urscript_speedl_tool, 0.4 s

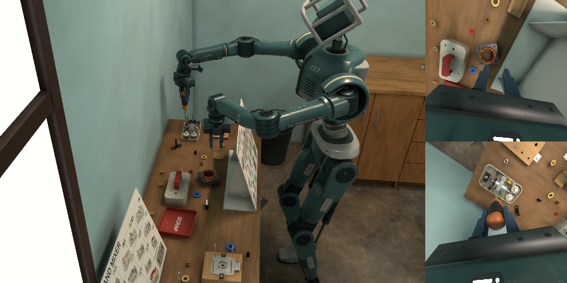R -117 1068 1941, 0 100 3, 65 2 -76, 31. L 34 1092 1571, 0 100 1, 100 0 9, 30. Base. Camera 1275, 1 56 83, 100 -2 0

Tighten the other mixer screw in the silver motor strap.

speedl(in_tool([0.003, -0.006, 0.000, -0.01, 0.01, 2.22]), a=5) # right
rq_move(255) # right
speedl(in_tool([0.000, 0.000, 0.000, 0.00, 0.00, 0.00]), a=5) # left
rq_move(185) # left
set_base([0.000, 0.000, 0.000])
